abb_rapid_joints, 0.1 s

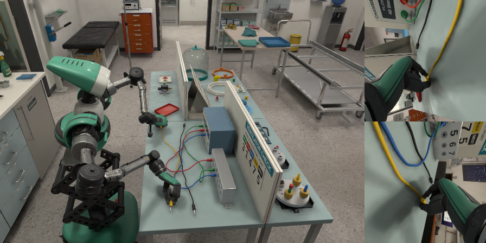R joints 117 85 -127 129 26 -91 54, 420 -455 13, -18 -66 -73, 96 -28 1, 4, tips 15 33 125, 15 60 126, 6 43 74, -10 40 66, -21 39 59. L joints 114 32 -121 124 49 -105 80, 446 183 14, -1 69 -73, -100 -2 0, 3, tips 15 -34 125, 15 -61 127, 6 -43 74, -10 -40 66, -21 -39 60. Torso joints 208. Base. Camera 317 -1242 953, 16 83 -53, 98 -19 1
T_ROB_R: MoveAbsJ [116.8,85.1,-126.6,129.2,25.7,-91.2,53.6], vmax, fine, tool0;
T_ROB_R: g_MoveTo 3.7;
T_ROB_R: Set_thumb [14.7,32.8,124.7];
T_ROB_R: Set_index [15.4,59.8,126.5];
T_ROB_R: Set_middle [6.1,43.3,74.4];
T_ROB_R: Set_ring [-9.6,40.1,66.3];
T_ROB_R: Set_little [-21.4,39.2,59.1];
T_ROB_L: MoveAbsJ [113.5,31.7,-120.8,124.4,49.3,-104.6,79.9], vmax, fine, tool0;
T_ROB_L: g_MoveTo 2.7;
T_ROB_L: Set_thumb [14.7,-34.3,125.1];
T_ROB_L: Set_index [15.3,-60.6,126.9];
T_ROB_L: Set_middle [6.1,-43.3,74.2];
T_ROB_L: Set_ring [-9.7,-40.2,66.4];
T_ROB_L: Set_little [-20.9,-39.2,59.5];
Set_torso [207.7];
Set_base [0.0,0.0,0.0];

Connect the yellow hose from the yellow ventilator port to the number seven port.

T_ROB_R: MoveAbsJ [117.2,86.0,-126.2,129.8,26.1,-91.6,52.7], vmax, fine, tool0;
T_ROB_R: g_MoveTo 0.0;
T_ROB_R: Set_thumb [16.7,53.8,116.7];
T_ROB_R: Set_index [19.4,36.8,116.5];
T_ROB_R: Set_middle [6.1,43.3,71.4];
T_ROB_R: Set_ring [-9.6,40.1,63.3];
T_ROB_R: Set_little [-20.4,39.2,56.1];
T_ROB_L: MoveAbsJ [114.0,32.1,-120.4,124.9,49.8,-104.9,79.6], vmax, fine, tool0;
T_ROB_L: g_MoveTo 0.0;
T_ROB_L: Set_thumb [17.7,-57.3,115.1];
T_ROB_L: Set_index [20.3,-36.6,115.9];
T_ROB_L: Set_middle [6.1,-43.3,71.2];
T_ROB_L: Set_ring [-9.7,-40.2,63.4];
T_ROB_L: Set_little [-20.9,-39.2,57.5];
Set_base [-0.1,0.1,0.0];
